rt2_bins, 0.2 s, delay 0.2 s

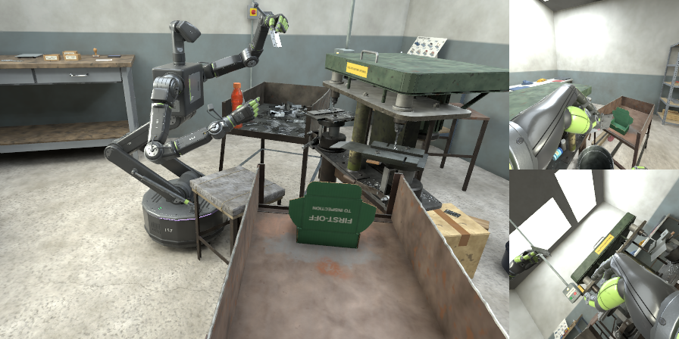R 465 -207 913, 36 87 34, 78 -47 40, 16, tips 15 25 124, 15 69 125, 6 44 75, -10 40 66, -21 39 60. L 530 -75 1201, 2 -81 -59, -80 33 -49, 0, tips 15 -43 123, 17 -52 125, 6 -45 62, -10 -43 56, -22 -42 51. Base. Camera 763 -1695 1253, -17 89 -41, 98 20 2

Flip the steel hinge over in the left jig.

0 129 135 163 128 128 128 211 128 128 128 128 128 128 128 128 128 128 128 128 128 128 128 120 130 135 125 139 116 254 128 128 128 128 128 128 128 128 128 128 128 128 128 128 128 128 128 128
